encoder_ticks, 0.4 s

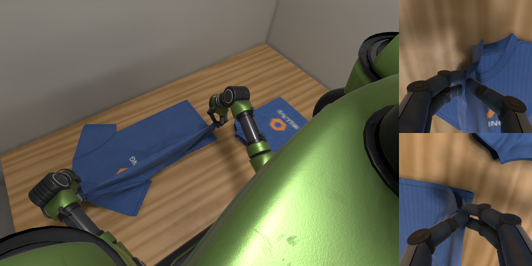R joints 16 1 103 20 -69 150, 519 -314 946, 0 0 -100, -98 -21 0, 0, tips 0 -5 142, 12 6 144, -12 6 144. L joints 15 2 99 18 -66 151, 534 306 932, -1 0 -100, 98 -21 -1, 0, tips 0 7 142, 12 -9 145, -12 -8 144. Torso joints 757. Base. Camera 59 123 1769, 45 -34 -82, -57 -82 3
2236,2056,3222,2272,1266,3753,0,0,-5,142,12,6,144,-12,6,144,2215,2076,3174,2258,1297,3769,0,0,7,142,12,-9,145,-12,-8,144,757,0,0,2048

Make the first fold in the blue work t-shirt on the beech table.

2242,2032,3222,2276,1288,3742,0,0,16,129,12,-12,135,-12,-11,135,2215,2076,3173,2258,1297,3769,0,0,-15,129,12,10,136,-12,8,136,757,0,0,2048
